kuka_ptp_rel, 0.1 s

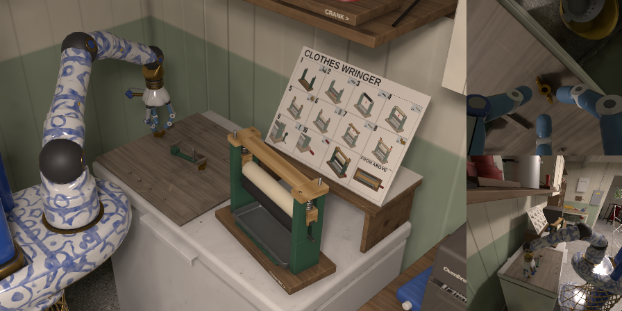R joints -51 56 -35 75 33 59 -2, 547 294 59, 0 0 -100, 97 23 0, 32, tips 0 -24 147, 21 12 146, -21 12 147. Torso joints 575. Base. Camera -438 -1190 1121, 55 62 -56, 74 -67 -1

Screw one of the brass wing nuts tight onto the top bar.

PTP_REL {A1 0.25, A2 0.90, A3 0.45, A4 -0.05, A5 0.30, A6 -0.87, A7 -0.14}
GRIP(31.8)
